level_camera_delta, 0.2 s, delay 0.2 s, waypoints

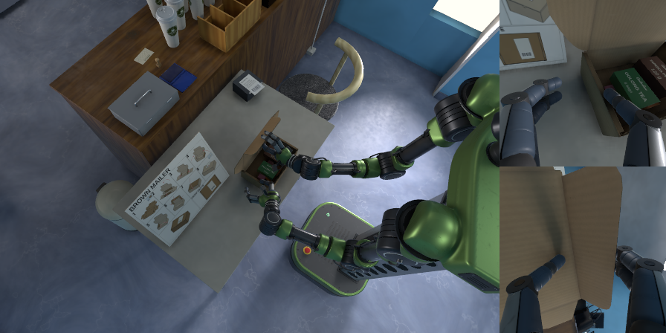R 99 1153 611, -78 -29 55, 24 -96 -17, 57, tips 0 -35 145, 12 39 147, -12 39 147. L 74 1304 448, -48 57 67, 81 -1 58, 62, tips 0 40 146, 12 -39 146, -12 -39 146. Base. Camera 2170, 3 92 39, 100 -4 0

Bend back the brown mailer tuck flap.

R512552490504499506488t500496500i500494500m500495500 L500504500498500501501t500500500i500501500m500500500 B501501500
